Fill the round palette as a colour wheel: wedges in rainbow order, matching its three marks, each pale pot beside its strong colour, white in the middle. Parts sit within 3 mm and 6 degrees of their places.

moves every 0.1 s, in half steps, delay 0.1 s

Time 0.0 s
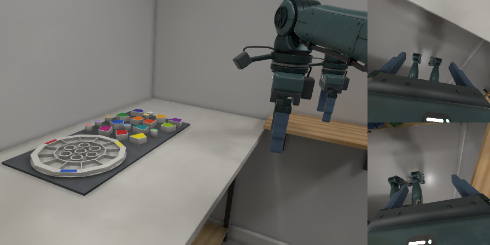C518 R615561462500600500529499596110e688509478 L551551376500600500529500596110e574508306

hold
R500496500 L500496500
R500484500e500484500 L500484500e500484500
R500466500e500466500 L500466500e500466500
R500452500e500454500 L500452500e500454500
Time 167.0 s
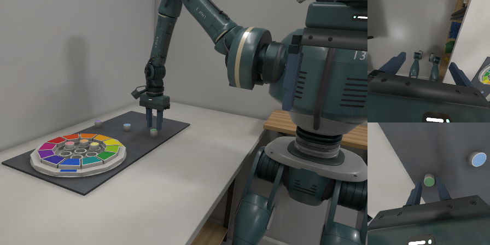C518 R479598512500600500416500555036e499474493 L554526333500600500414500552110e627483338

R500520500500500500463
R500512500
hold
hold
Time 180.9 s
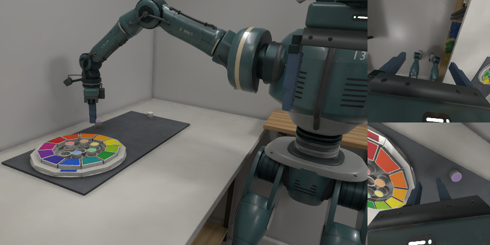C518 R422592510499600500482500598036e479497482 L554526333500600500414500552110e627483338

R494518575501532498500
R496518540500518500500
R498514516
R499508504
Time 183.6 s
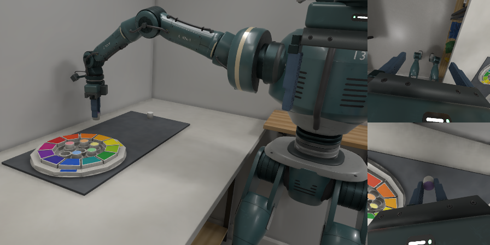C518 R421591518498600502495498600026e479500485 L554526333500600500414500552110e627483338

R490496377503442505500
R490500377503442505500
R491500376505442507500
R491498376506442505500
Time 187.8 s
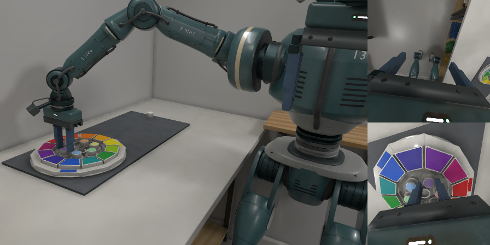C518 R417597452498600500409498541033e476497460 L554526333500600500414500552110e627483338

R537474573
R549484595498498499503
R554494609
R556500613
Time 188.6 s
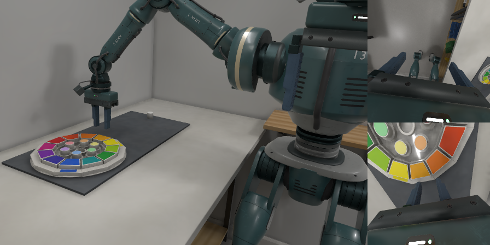C518 R436592494498600500409498541036e486483483 L554526333500600500414500552110e627483338

R554502615
R556502616
R555500618
R553500616
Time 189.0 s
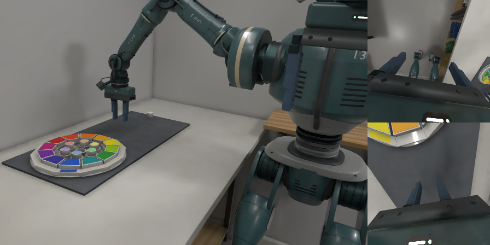C518 R448592518499600499409499541036e492482495 L554526333500600500414500552110e627483338

R553500616500500500500e535514556
R554500615e535518556
R555500618e532524553
R553500616e527528550
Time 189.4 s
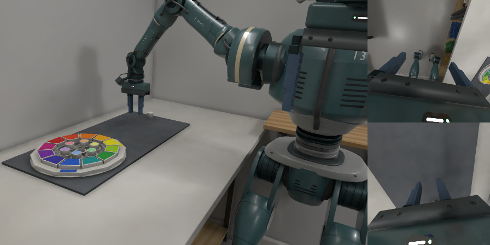C518 R459592543499600499409500541036e499485507 L554526333500600500414500552110e627484338

R548506604e524534544
R542512589501500498500e517540539
R527518560
R514518531
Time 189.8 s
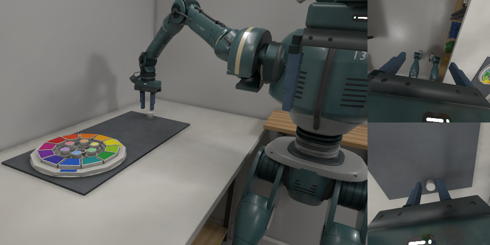C518 R469594564500600499409500541036e504492517 L554526333500600500414500552110e627483338

R504514511
R502508504
R500504503
hold
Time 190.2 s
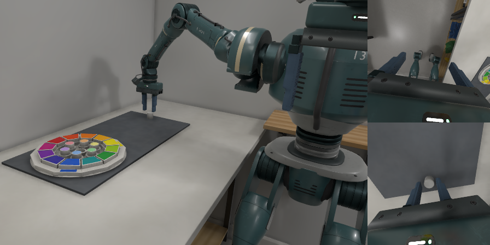C518 R470596566500600500409500541036e505496519 L554526333500600500414500552110e627483338

R500500500
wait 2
R503502505
R505506509
R505514509
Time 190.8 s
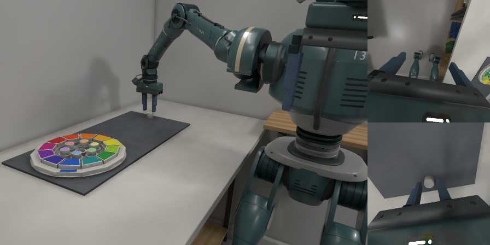C518 R470597566500600500409500541036e505496519 L554526333500600500414500552110e627483338

R502520504
R500522503
R500520500500500500463
R500512500
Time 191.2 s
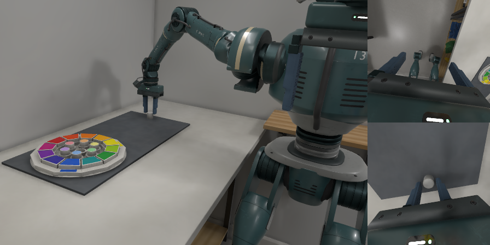C518 R471600568500600500409500541036e504499520 L554526333500600500414500552110e627483338

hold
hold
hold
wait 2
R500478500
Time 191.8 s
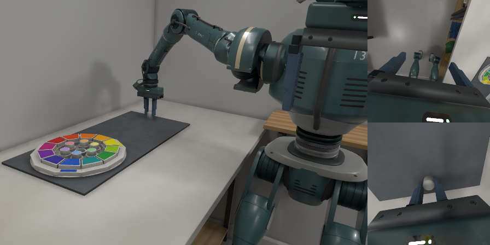C518 R471602568500600500409500541026e504500520 L554526333500600500414500552110e627483338

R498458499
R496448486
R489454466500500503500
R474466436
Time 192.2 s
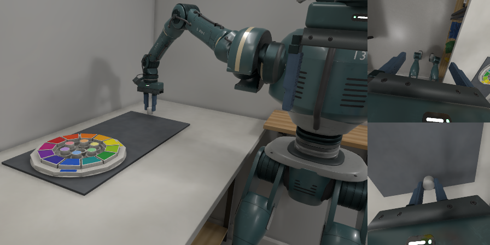C518 R470595567500600500409500542027e505495518 L554526333500600500414500552110e627483338

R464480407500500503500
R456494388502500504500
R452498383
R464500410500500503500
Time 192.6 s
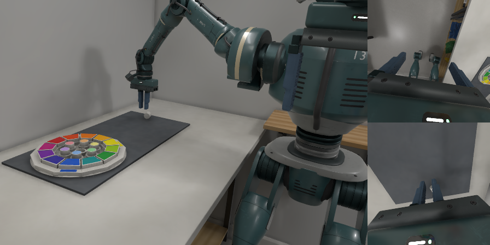C518 R463590549497600501409497541012e503484510 L554526333500600500414500552110e627483338

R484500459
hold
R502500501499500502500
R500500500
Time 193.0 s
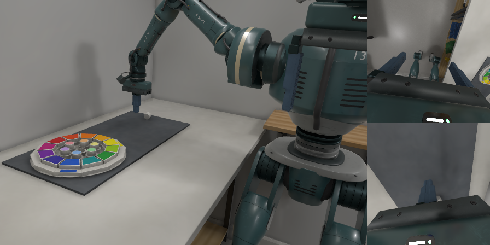C518 R459590538496600502409496541000e500481504 L554526333500600500414500552110e627483338

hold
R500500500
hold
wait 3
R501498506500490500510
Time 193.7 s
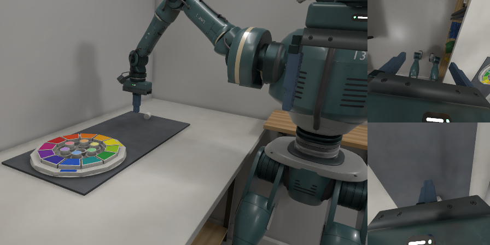C518 R459590537495600502409495541000e500481504 L554526333500600500414500552110e627483338

R503498512500476500512
R507496523500454500500
R508498532500436500515
R510498539502422501500
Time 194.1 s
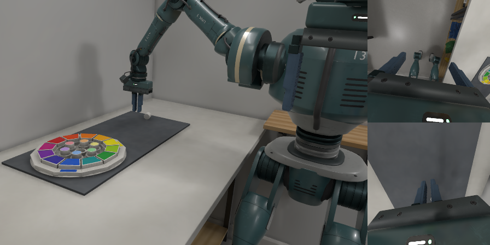C518 R459589540496600501403496525012e502481507 L554526333500600500414500552110e627483338

R510500542502418501512
R510498542500416500500
R510498542500416500508
R512500543500416500500
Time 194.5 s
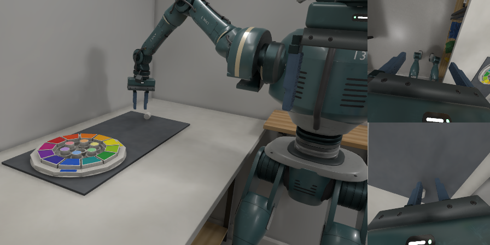C518 R462589548496600500405496468032e509485515 L554526333500600500414500552110e627483338

R511500544500416500500
R511500544501416498500
R512500543503416500500e528532532
R510512539501424498500
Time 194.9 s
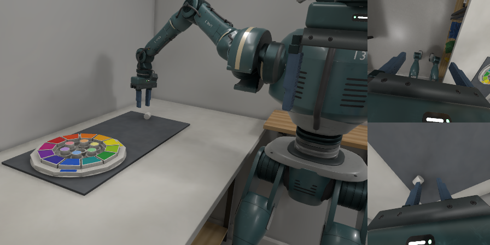C518 R465589558498600499440498420039e514490522 L554526333500600500414500552110e627483338

R509522533501436498500
R504526521501456498500
R501522511500476500500
R500516503500490500500
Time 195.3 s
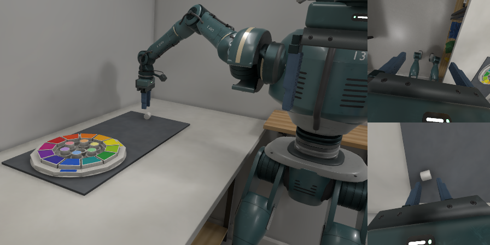C518 R467593565500600500481500402039e517498527 L554526333500600500414500552110e627484338

R500510500
R500504500
hold
hold
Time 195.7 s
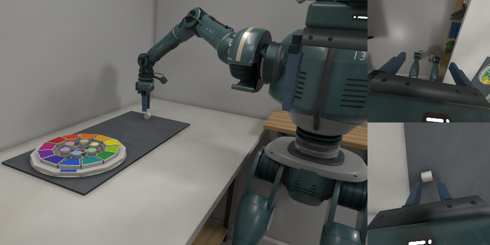C518 R467595565500600500486500401039e517500528 L554526333500600500414500552110e627484338

R505512504500502500500
R508524506500504500500
R505526504
R502518501
R500512500
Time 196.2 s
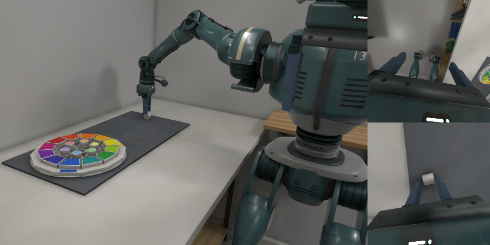C518 R468599566500600500484500401039e517502528 L554526333500600500414500552110e627484338

R500510500
R500508500
hold
hold
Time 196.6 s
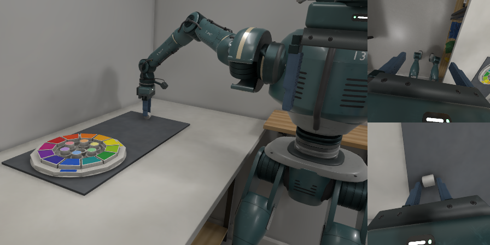C518 R468601566500600500484500401039e516504529 L554526333500600500414500552110e627484338

R500500500500500500461
hold
R500498500
hold
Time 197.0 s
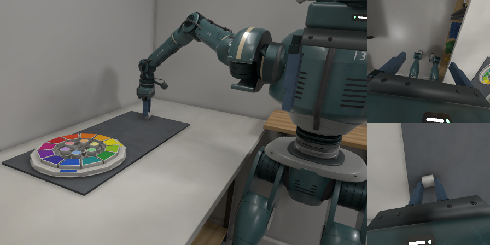C518 R468602566500600500484500401027e516504529 L554526333500600500414500552110e627484338

hold
hold
R501482498
R501462496
R502452478500506500500
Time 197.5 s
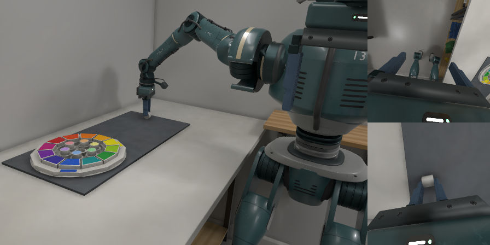C518 R468600566500600500484500401026e516503529 L554526333500600500414500552110e627484338

R501456457500514500500
R502468430500522500500
R501482412500526500500
R502500402500528500500
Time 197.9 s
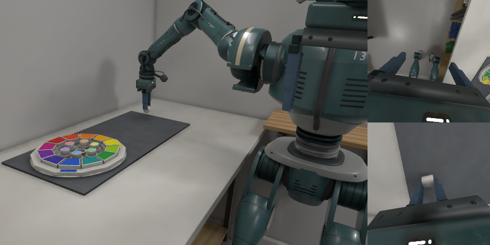C518 R468591557500600500475500403026e518491525 L554526333500600500414500552110e627484338

R502516402500528497500
R503530416500526497500
R504540431498522499500
R501538457
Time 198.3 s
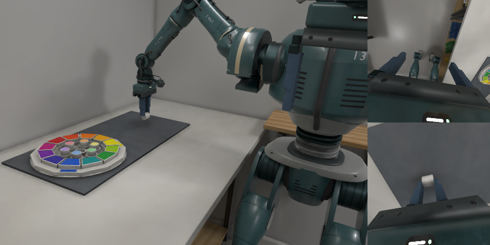C518 R468594538500600501457501410026e513483517 L554526333500600500414500552110e627483338

R498532480500506500500
R499522494
R500514500
R500506500
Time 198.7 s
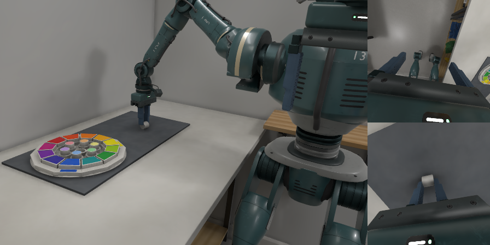C518 R468601532500600500451500413026e508485515 L554526333500600500414500552110e627483338

R500506500500498500513
hold
hold
hold
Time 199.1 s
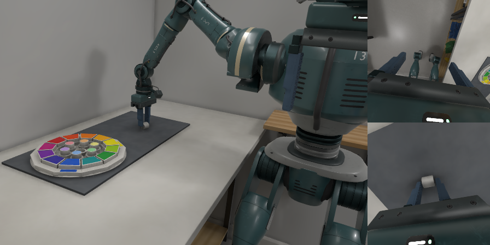C518 R468602532500600500452500412038e508486515 L554526333500600500414500552110e627484338

R502496501
R499486502
R500474500
R500458500
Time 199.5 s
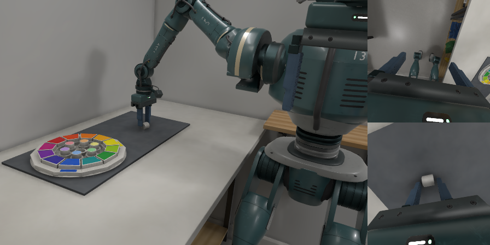C518 R468601532500600500452500412039e508485515 L554526333500600500414500552110e627484338

R500452500
R499466502
hold
hold
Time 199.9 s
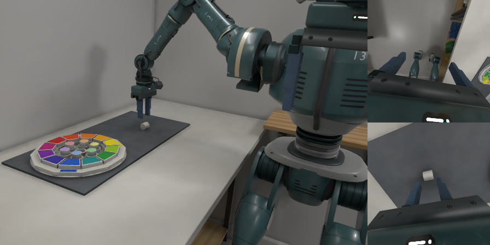C518 R468592532500600500452500412039e512480514 L554526333500600500414500552110e627483338

hold
R502500501495492503500
R502500501491480508500e534512532
R500498503483462515500
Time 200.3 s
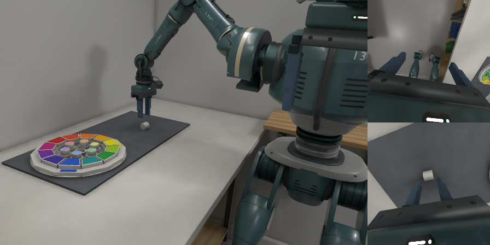C518 R468592532500600499454499411039e513480515 L554526333500600500414500552110e627484338

R500498503477446520500
R500496503473436527500
R502496504474432533500
R503496505477432538500e578568549
